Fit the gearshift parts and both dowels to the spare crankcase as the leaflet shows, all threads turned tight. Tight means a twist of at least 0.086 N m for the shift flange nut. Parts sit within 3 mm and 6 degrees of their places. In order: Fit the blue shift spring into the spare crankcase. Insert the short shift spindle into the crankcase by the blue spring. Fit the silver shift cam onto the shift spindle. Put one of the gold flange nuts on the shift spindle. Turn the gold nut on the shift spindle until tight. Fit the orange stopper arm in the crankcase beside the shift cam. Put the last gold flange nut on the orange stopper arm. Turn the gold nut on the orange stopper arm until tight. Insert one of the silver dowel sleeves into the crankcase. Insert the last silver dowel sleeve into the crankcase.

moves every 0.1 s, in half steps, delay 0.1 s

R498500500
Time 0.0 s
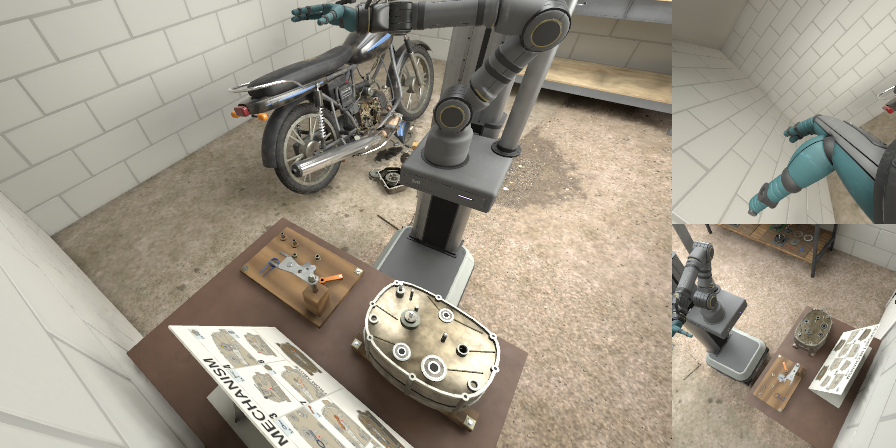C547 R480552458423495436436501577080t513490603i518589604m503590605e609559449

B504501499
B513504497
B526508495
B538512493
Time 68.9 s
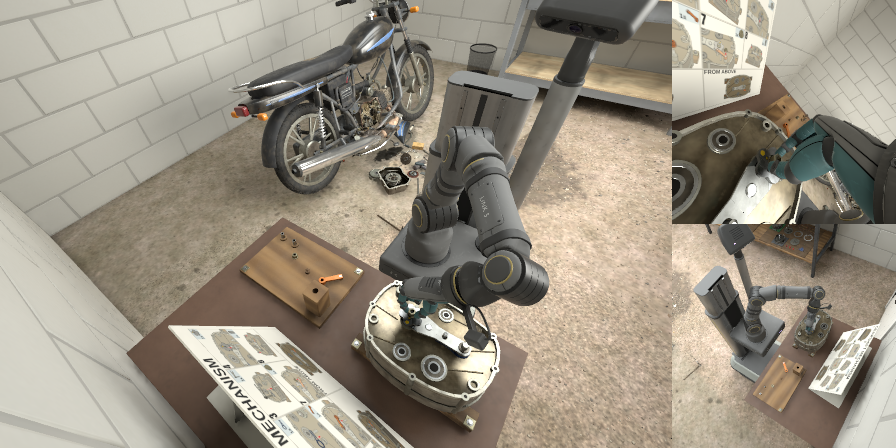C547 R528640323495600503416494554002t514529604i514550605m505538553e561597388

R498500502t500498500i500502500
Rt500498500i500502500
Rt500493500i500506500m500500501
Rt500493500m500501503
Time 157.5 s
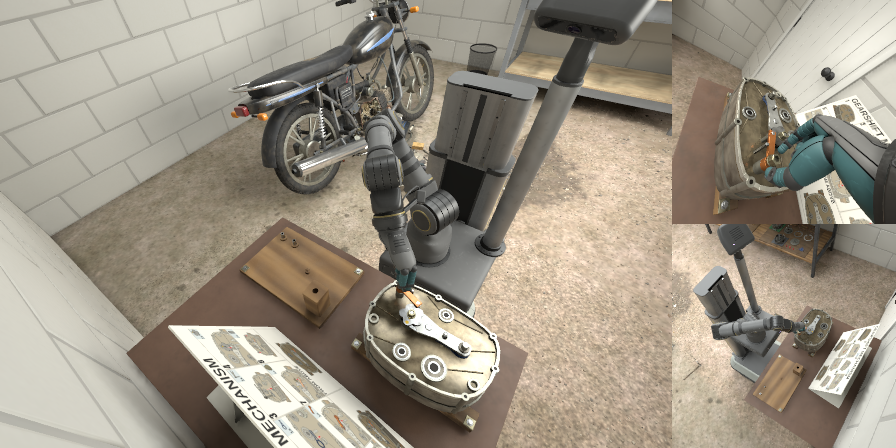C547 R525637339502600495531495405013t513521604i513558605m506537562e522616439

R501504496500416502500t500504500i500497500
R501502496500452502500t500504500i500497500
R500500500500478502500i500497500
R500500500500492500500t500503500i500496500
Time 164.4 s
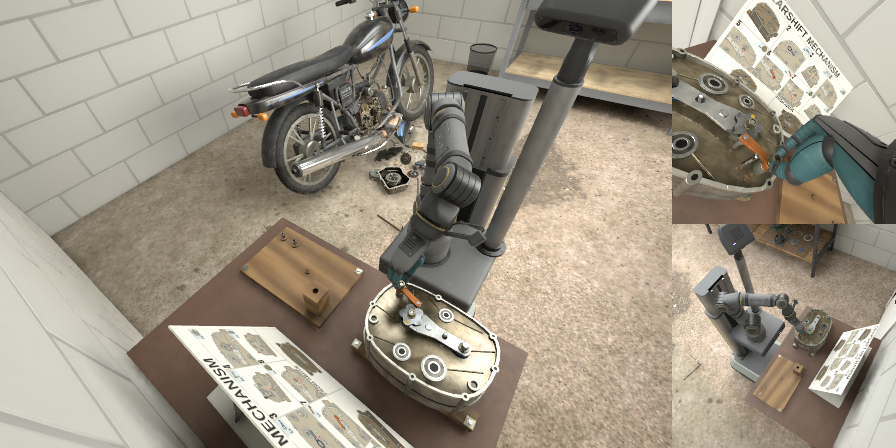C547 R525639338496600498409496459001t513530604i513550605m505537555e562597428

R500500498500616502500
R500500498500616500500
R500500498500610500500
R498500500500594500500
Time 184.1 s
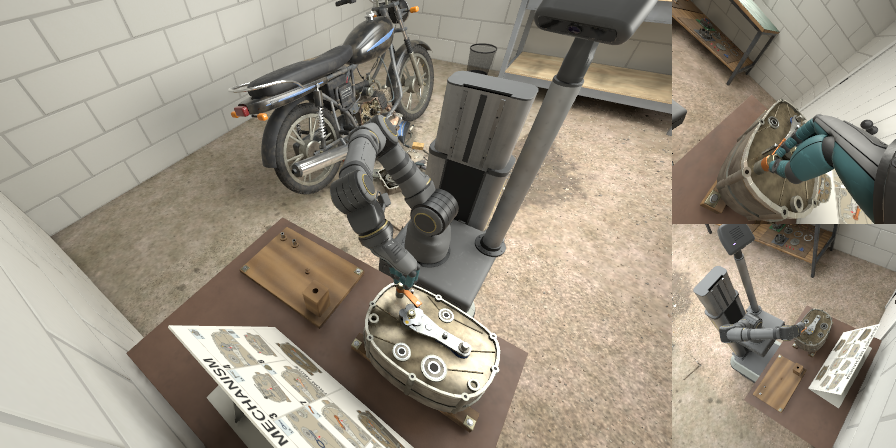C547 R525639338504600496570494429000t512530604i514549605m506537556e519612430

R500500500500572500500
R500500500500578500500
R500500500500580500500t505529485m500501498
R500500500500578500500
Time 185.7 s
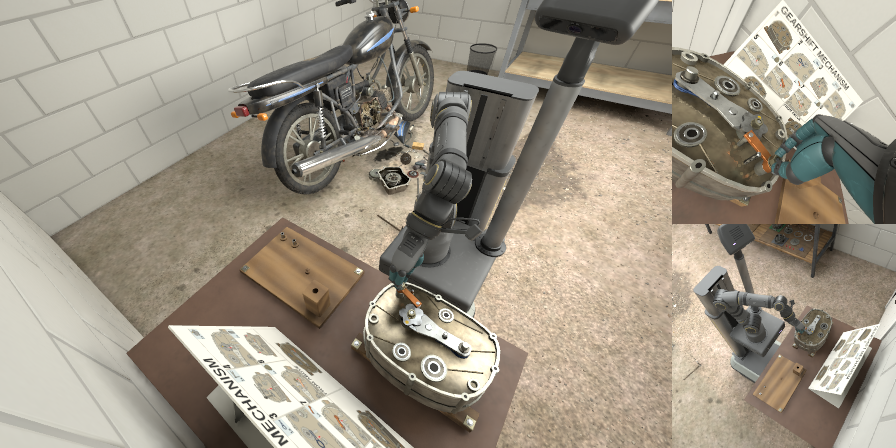C547 R525639338496600496425494435000t508531604i514549605m506538553e564601435

R498500502500556500500
R498500502500554498500
R496500501500538498500
Rt516529485i505474486
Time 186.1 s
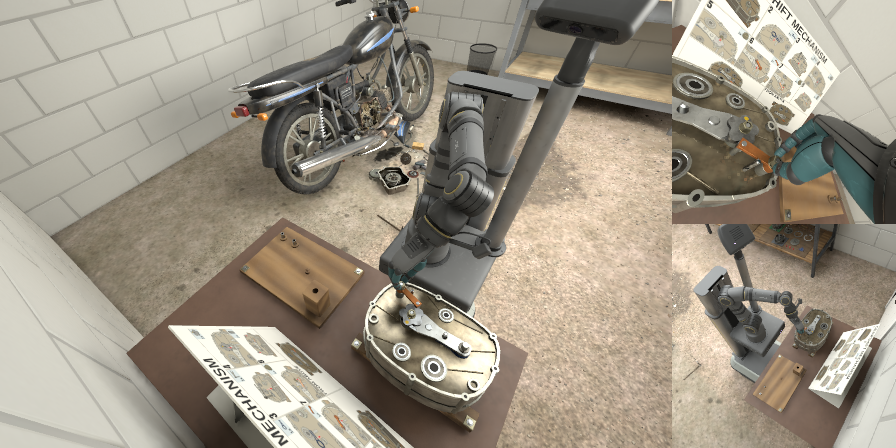C547 R525639337495600497406495465000t506531603i514548605m506538553e568598427

hold
hold
R498500502500500500500t518530484
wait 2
Rt520530484i505475487
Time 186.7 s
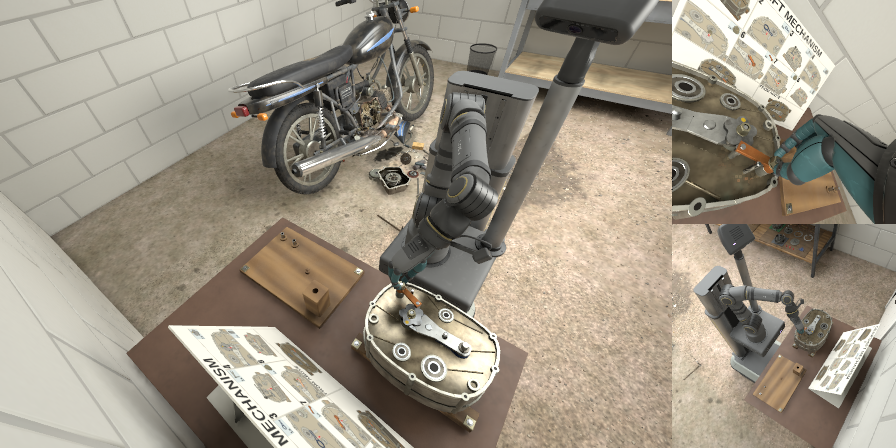C547 R525639337495600497406494467000t506531603i514548605m506538553e568598427

R498500500
hold
R498500500
hold
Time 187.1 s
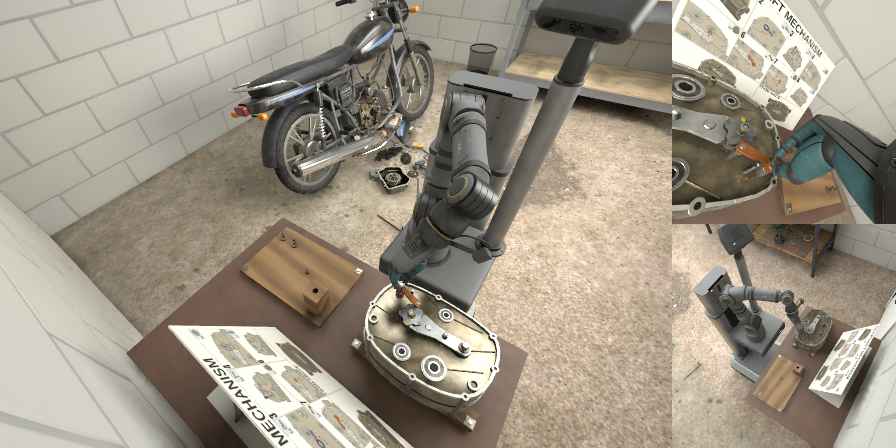C547 R525639337495600497406494467000t507530604i514548605m506538553e568598427

Rt518530484i505476488
R498500502500500500500t510515495i501488495
R498500504502498500500t500499500i500499500
Ri500501500
Rt500499500i500501500
Rt500498500i500501500
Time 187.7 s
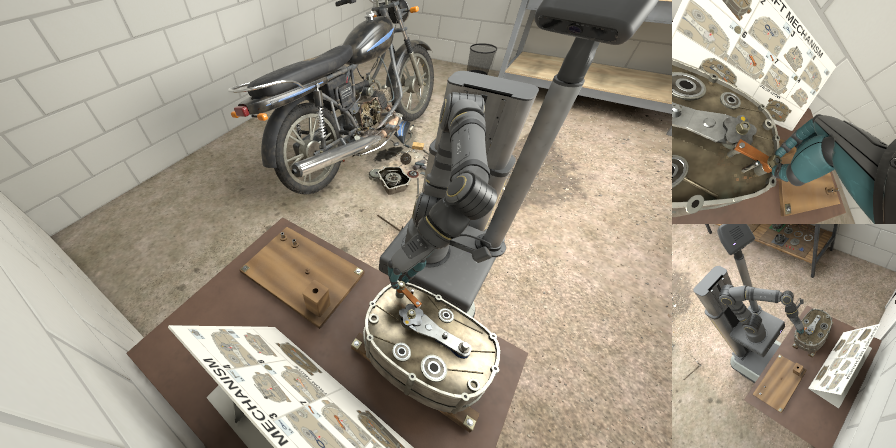C547 R525639338495600498406495466003t507529604i513551606m506538553e568598427

Rt500497500i500502500
Rt503492500i500507499m500499504
Rt504493500i500508499m500499503
Rt505495501i500505500m500499506
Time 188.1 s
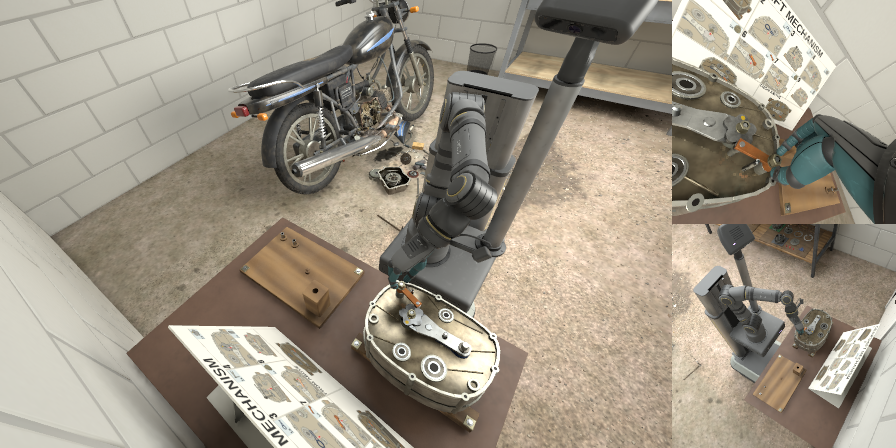C547 R525639338495600498406495466012t509523604i513557605m506537556e568598427

Ri499501500m500500505
Rt502500500m500500505
hold
Re490500503
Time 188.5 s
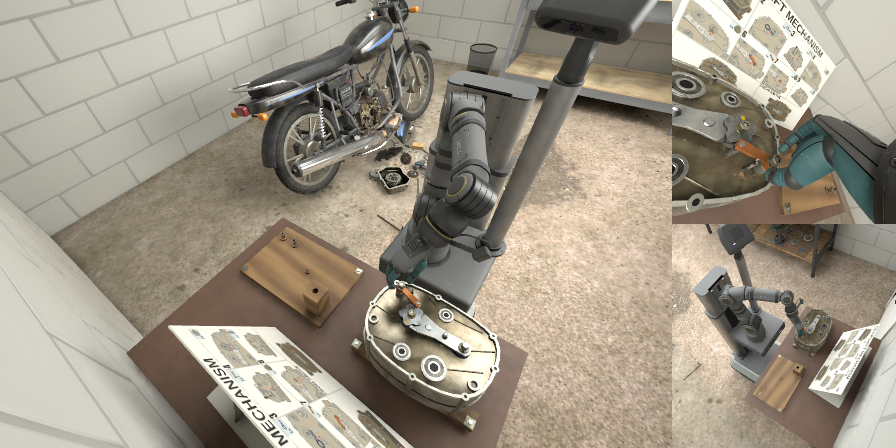C547 R525639338495600498406495466014t512521604i512559605m506536561e568598427

Rm499500501e473498507
Re459498509
Re455498508
Re453500506
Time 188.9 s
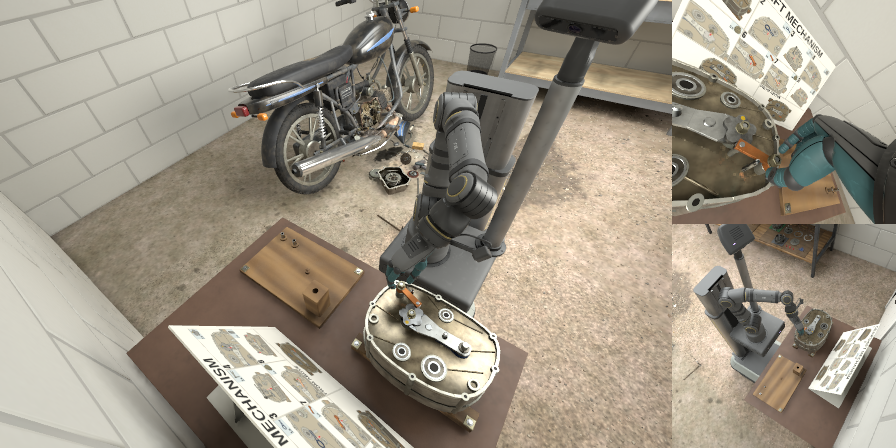C547 R525639338495600498406495466013t512521604i512558605m505536562e562597428

Re451502506
Re451504504
Re449504503
R496492501e456504500
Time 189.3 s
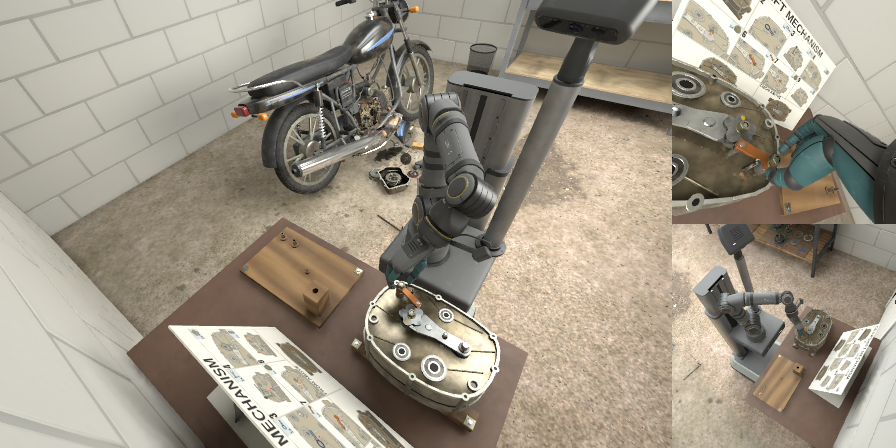C547 R525639338495600498406495466013t512521604i512558605m505536562e553598429

R496474501t501506499i501494499e472502500
R487462510t501500500i500500501
R464466530496498503500t501504499i501496499
R439480553491498509500t501514496i502486496m500500498
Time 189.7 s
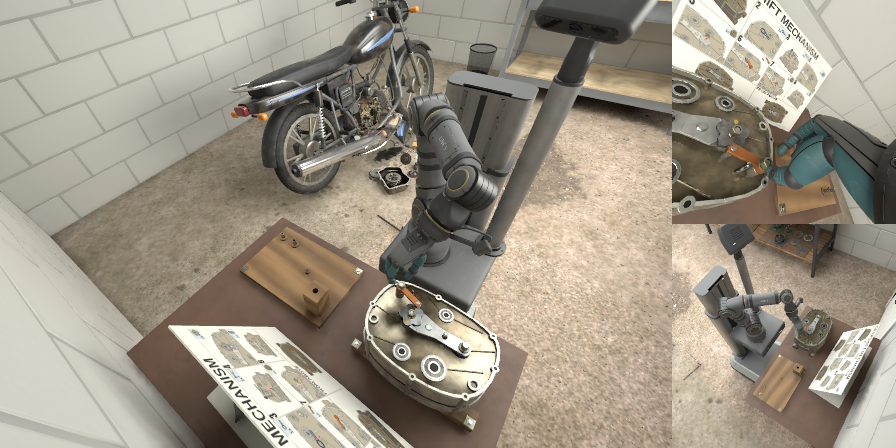C547 R523634340495600497406494466010t513523604i513557605m505536562e549599431

R414498574482496516500t500501500i500498499m500500501e490552595
R402510586479496523500t501506499i501493499m500500499e494570610
R395522591481494526500t500491502i499508502m500500501e496584612
R395526591487496524500i499506502e500584597
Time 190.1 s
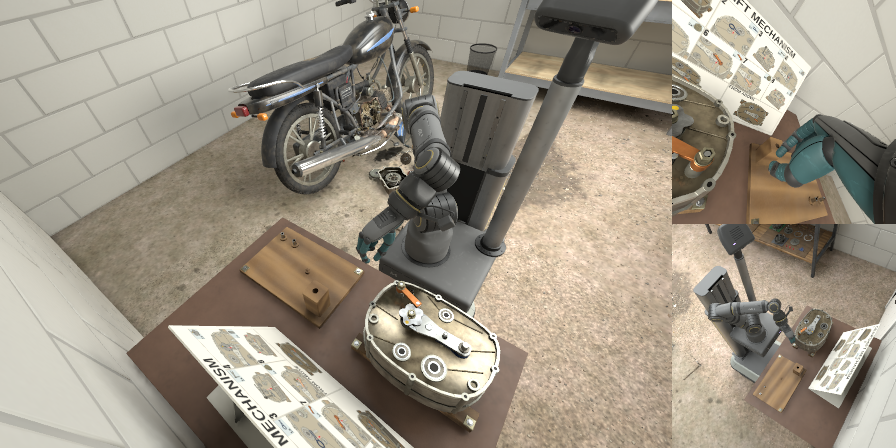C547 R508634352485598487408481465000t513530603i514549604m505536561e548606444

R396530587497496520500t499493502e494580578
R396532585506496517500e495572558
R394536585512496514500e500560544
R394536585515496510500e504546531
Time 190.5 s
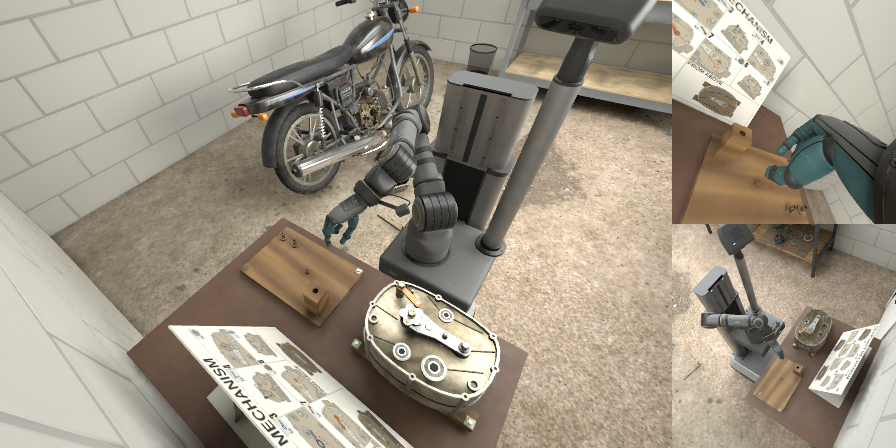C547 R487640370472595485413469462011t513522605i513556605m505536562e547624461

R394538585522498505500e500528518
R395542581531498498500e494500499
R393546579544500490500e479468475
R395548577553502483500e463452459
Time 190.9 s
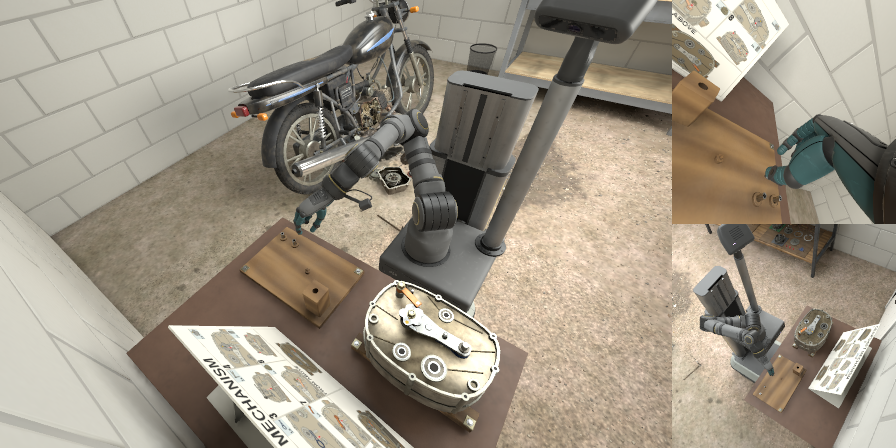C547 R468648386473596501414476455011t513522605i513556605m505536562e546626462

R400552572553504481500e450454451
R415554562544504484500e451468457
R440552543530502490500e465482471
R466542526517502496500e482494486
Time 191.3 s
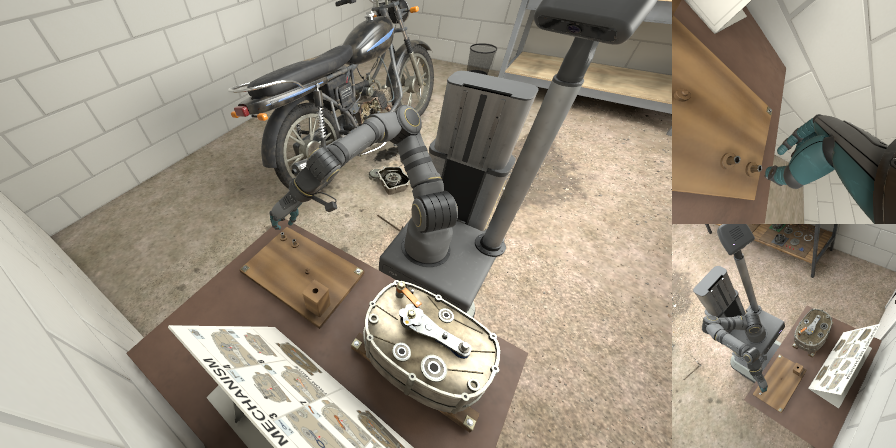C547 R453658399484595527412499453011t513522605i513556605m505536562e538620456

R487524510
hold
hold
hold
hold
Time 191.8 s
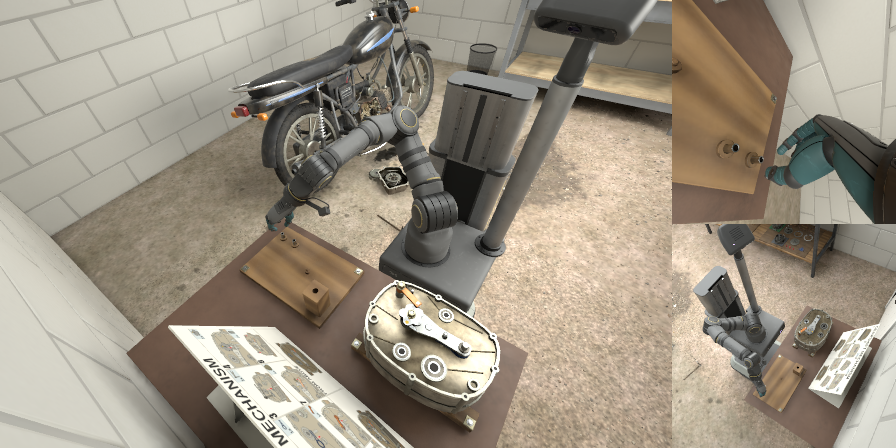C547 R452661400484594530411500454011t513522605i513556605m505536562e537620455

hold
R499498496
hold
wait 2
R502516498
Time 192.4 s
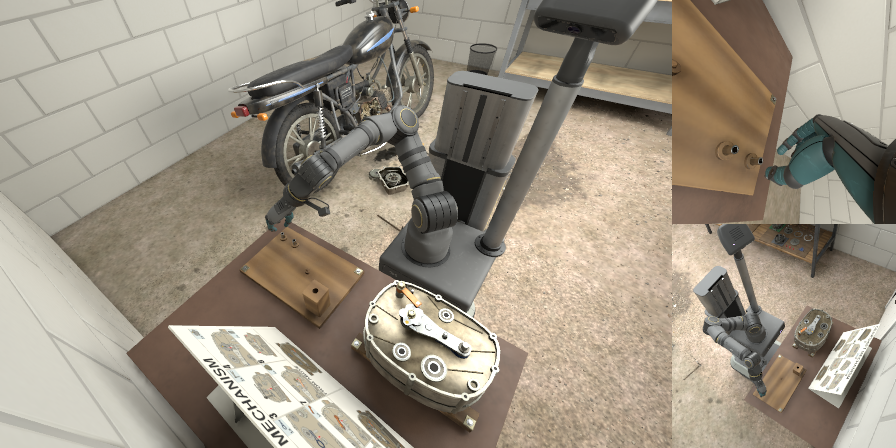C547 R452661400484594530411500454011t513522605i513556605m505536562e537620455

R502530496
R502536496
R498530500t500505500i500497500
R498524502t500507500i500495500
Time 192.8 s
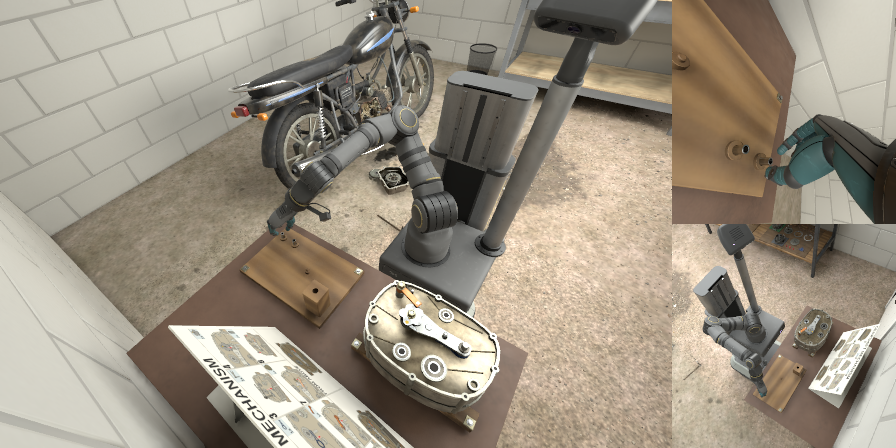C547 R452666400484594530411500453010t513523605i513555606m505536562e537620455

R498520504t500507500i500494500
R498512502t500506500i500494500
Rt500506500i500494500
hold
